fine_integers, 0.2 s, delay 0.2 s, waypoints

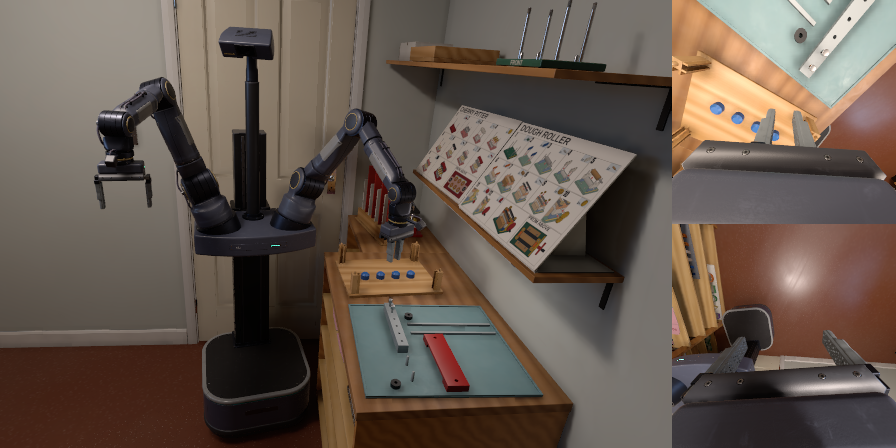R 363 -399 349, 0 0 -100, 0 -100 0, 110. L 480 404 172, -1 0 -100, 34 -94 -1, 25. Base. Camera 1605 -179 772, -88 29 -37, 29 95 7
36345,-39925,34928,-31414,10,15,11000,48039,40381,17196,-30895,-5415,103,2462,0,0,0

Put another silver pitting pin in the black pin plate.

36364,-39954,34908,-31409,8,12,11000,57732,36972,12189,-30922,-5417,-28,2462,41,-2,0
